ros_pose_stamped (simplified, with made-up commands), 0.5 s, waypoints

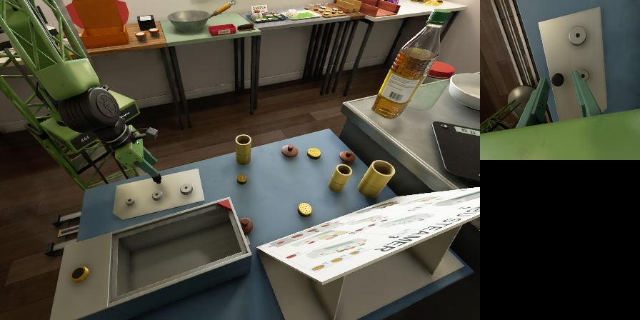R 673 -81 996, 20 25 -95, 78 -63 1, 41. Base. Camera 1141 -322 1508, -37 58 -72, 85 53 -1
pose: {position: {x: 0.6732, y: -0.0805, z: 0.9963}, orientation: {x: -0.890, y: -0.427, z: -0.147, w: 0.068}}
gripper: {position: 0.0415}
base: {forward: 0.0000, left: 0.0000, turn_left: 0.000}

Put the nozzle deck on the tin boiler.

pose: {position: {x: 0.6550, y: -0.0874, z: 0.9959}, orientation: {x: -0.890, y: -0.427, z: -0.147, w: 0.067}}
